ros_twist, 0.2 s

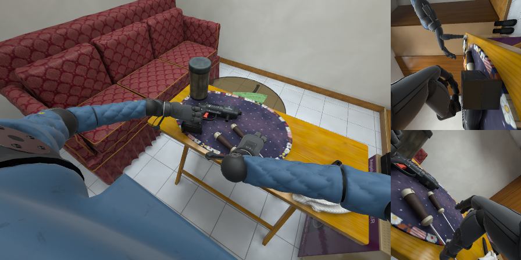R 510 62 815, 37 -13 -92, 93 3 37, 96, tips 17 -13 122, 29 106 123, 6 107 125, -18 107 121. L 569 316 810, 81 -28 -51, 10 93 -35, 0, tips 17 -37 108, 24 -52 110, 6 -44 70, -13 -40 62. Camera 129 45 1335, 53 35 -77, 55 -83 0

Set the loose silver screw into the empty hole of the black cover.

right_twist: {linear: {x: 0.000, y: 0.000, z: 0.000}, angular: {x: 0.00, y: 0.00, z: 0.00}}
right_gripper: {position: 0.096}
right_thumb: {thumb_x: 0.000, thumb_y: 0.000, thumb_z: 0.000}
right_index: {index_x: 0.000, index_y: 0.000, index_z: 0.000}
right_middle: {middle_x: 0.000, middle_y: 0.000, middle_z: 0.000}
right_ring: {ring_x: 0.000, ring_y: 0.000, ring_z: 0.000}
left_twist: {linear: {x: 0.002, y: 0.001, z: -0.019}, angular: {x: 0.00, y: 0.00, z: 0.00}}
left_gripper: {position: 0.000}
left_thumb: {thumb_x: 0.000, thumb_y: 0.000, thumb_z: 0.000}
left_index: {index_x: 0.000, index_y: 0.000, index_z: 0.000}
left_middle: {middle_x: 0.000, middle_y: 0.000, middle_z: 0.000}
left_ring: {ring_x: 0.000, ring_y: 0.000, ring_z: 0.000}
